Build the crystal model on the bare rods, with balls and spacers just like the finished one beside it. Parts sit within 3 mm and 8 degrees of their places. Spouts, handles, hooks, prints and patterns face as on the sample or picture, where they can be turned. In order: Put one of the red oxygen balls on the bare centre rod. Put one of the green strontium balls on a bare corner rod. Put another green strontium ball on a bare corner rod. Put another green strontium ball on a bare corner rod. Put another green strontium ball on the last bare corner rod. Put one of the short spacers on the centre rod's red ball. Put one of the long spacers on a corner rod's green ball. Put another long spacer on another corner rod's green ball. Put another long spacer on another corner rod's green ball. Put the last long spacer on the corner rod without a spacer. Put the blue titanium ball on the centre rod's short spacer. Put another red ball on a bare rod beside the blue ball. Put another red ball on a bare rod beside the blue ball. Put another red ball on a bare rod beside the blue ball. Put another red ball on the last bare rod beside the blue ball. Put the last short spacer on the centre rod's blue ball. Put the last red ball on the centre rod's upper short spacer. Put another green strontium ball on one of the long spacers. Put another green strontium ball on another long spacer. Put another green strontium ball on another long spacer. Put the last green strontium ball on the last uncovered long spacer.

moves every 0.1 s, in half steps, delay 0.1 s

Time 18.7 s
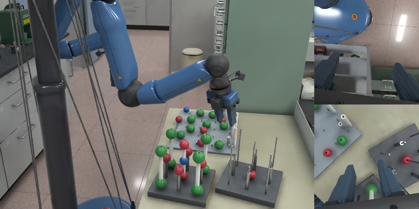C523 R559638538524594524571500429040e479615549 L455650668500600500527500596094e379603645

R444534581505502497506
R442532581505502497500
R442532581505502497500
R444532581503502497500
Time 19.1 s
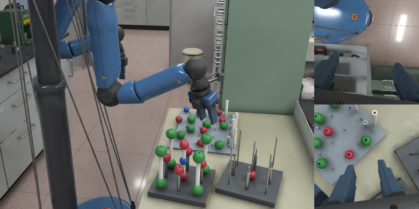C523 R546645557527593526569500428040e460618556 L455650668500600500527500596094e379603645

R444534579503502497500
R444536579505502495500
R445538577
R450544570505500497500
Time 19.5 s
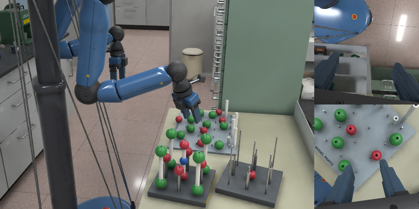C523 R534653574530591527568499427046e440616557 L455650668500600500527500596094e379603645

R459552562505502497500
R469556546
R481552526502500499500
R493538513
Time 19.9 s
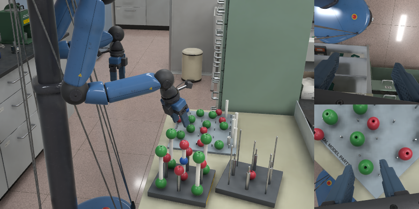C523 R526664586532590529567500426046e430613549 L455650668500600500527500596094e379603645

R497524505
R500512502
hold
hold
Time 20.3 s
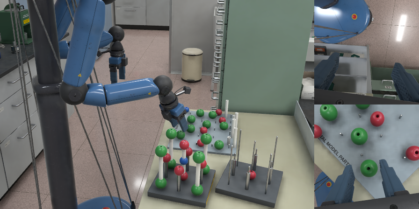C523 R525669588532590529568500426046e429613548 L455650668500600500527500596094e379603645

hold
R502512499
R505528497
R502538499
R500540500
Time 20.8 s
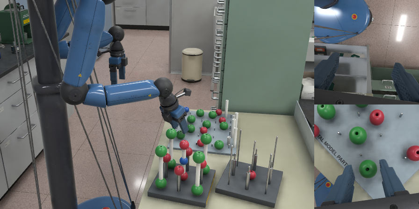C523 R525672587532590529568500426046e430613549 L455650668500600500527500596094e379603645

R500528500
R500512500
hold
R500500500
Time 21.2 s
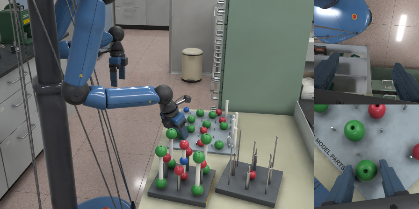C523 R525678587532590530568500426046e430613549 L455650668500600500527500596094e379603645

R500500500500500500484
hold
hold
hold
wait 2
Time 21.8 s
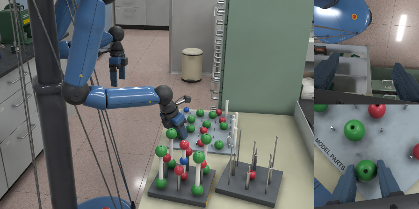C523 R525678587532590530568500426036e430613549 L455650668500600500527500596094e379603645

hold
R500500500500500500495
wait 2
R500488500
R500472498500502500500
R505448495500508500500
